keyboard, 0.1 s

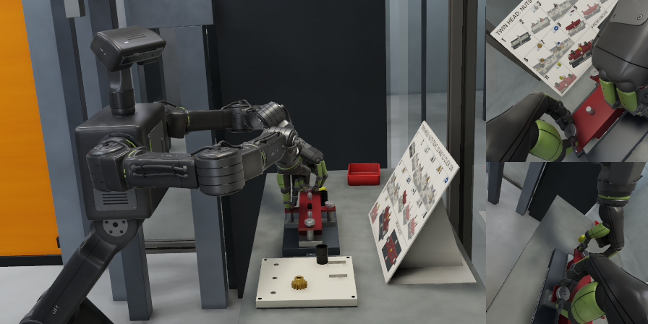R 79 614 1694, 0 100 0, 29 0 96, 16, tips 16 31 124, 24 62 125, 7 62 125, -10 42 56, -22 41 51. L 140 614 1813, 0 100 0, -94 0 34, 16, tips 16 -32 124, 23 -64 125, 6 -62 125, -10 -41 57, -21 -41 52. Base. Camera 703, -2 28 96, 100 7 0

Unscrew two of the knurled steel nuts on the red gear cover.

R> q5 x15 little 0 1 -1 L> q5 x15 ring -1 -1 -1
